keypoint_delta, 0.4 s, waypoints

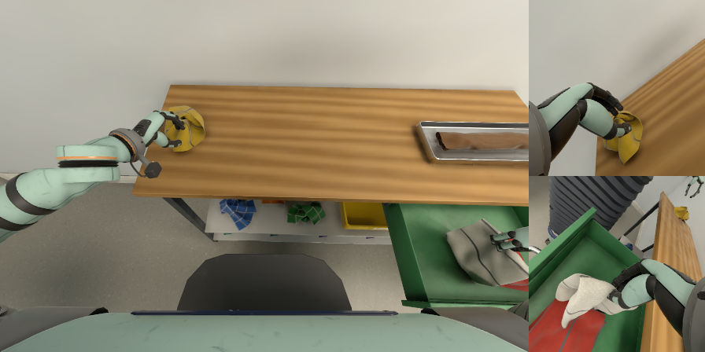R 558 497 77, 21 98 -6, -94 22 25, 0, tips 13 35 103, 18 48 104, 4 48 104. L -209 393 326, 29 87 39, -10 43 -90, 24, tips 13 -21 104, 18 -57 105, 3 -58 105. Base. Head 0 55. Camera 1356, 0 88 47, 100 0 0

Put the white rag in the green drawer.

R414580499508499510507500504t502510496i499493497m500497499 L499500500502498504501502496t500500500i500500500m500500500 B500500500 E500500
